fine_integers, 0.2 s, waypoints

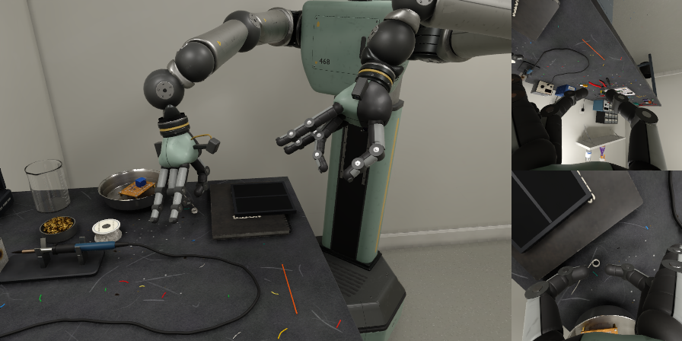R 727 -25 30, -2 24 -97, 97 23 4, 21, tips 0 -20 129, 23 101 131, 0 19 131, -23 101 131. L 686 270 178, 68 0 -73, -4 100 -4, 26, tips 0 23 145, 23 -103 129, 0 -21 147, -23 -99 133. Camera 1200 501 433, -72 -55 -43, -61 79 0
72695,-2473,2985,-18283,-23352,-2740,2057,0,-1951,12884,2303,10072,13090,0,1877,13062,-2303,10075,13088,68634,26971,17754,-676,23903,-324,2600,0,2269,14499,2303,-10271,12898,0,-2101,14682,-2303,-9858,13272

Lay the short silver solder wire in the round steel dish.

72755,-2359,1999,-18824,-23209,-2506,2206,0,-2034,12906,2303,10362,12801,0,1926,13057,-2303,10288,12879,68631,26927,17737,-671,23905,-327,2590,0,2327,14486,2303,-10262,12907,0,-2037,14672,-2303,-10202,12929
